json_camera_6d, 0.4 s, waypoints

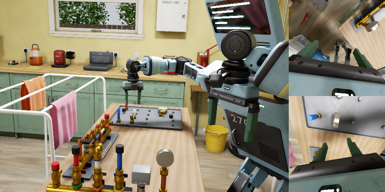R -67 35 1480, -3 98 20, 96 -3 26, 61. L 215 82 652, -3 97 25, -50 -23 84, 110. Base. Camera 556, 4 -97 -25
{"right": {"position": [-0.067, 0.035, 1.480], "rotation": [-0.264, -0.201, 0.943, 0.964, -0.029, 0.264], "gripper": 0.061}, "left": {"position": [0.215, 0.082, 0.652], "rotation": [-0.868, 0.097, -0.488, -0.496, -0.232, 0.837], "gripper": 0.110}, "base": [0.000, 0.000, 0.000]}

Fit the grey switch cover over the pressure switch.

{"right": {"position": [0.026, 0.040, 1.615], "rotation": [-0.642, -0.122, 0.757, 0.766, -0.134, 0.628], "gripper": 0.061}, "left": {"position": [0.215, 0.082, 0.652], "rotation": [-0.868, 0.096, -0.488, -0.496, -0.231, 0.837], "gripper": 0.110}, "base": [0.000, 0.000, 0.000]}
